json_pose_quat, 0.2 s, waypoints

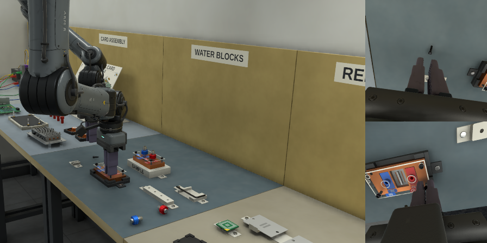R 269 -39 49, 0 0 -100, -2 -100 0, 7. L 328 216 73, 0 0 -100, -4 -100 0, 12. Base. Camera -278 -1084 505, 59 76 -25, 79 -61 3
{"right": {"position": [0.269, -0.039, 0.049], "rotation": [0.001, -1.000, 0.011, 0.002], "gripper": 0.007}, "left": {"position": [0.328, 0.216, 0.073], "rotation": [0.002, 1.000, -0.020, -0.001], "gripper": 0.012}, "base": [0.000, 0.000, 0.000]}

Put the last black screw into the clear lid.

{"right": {"position": [0.268, -0.040, 0.049], "rotation": [-0.003, -0.991, 0.137, 0.001], "gripper": 0.000}, "left": {"position": [0.327, 0.215, 0.073]}}
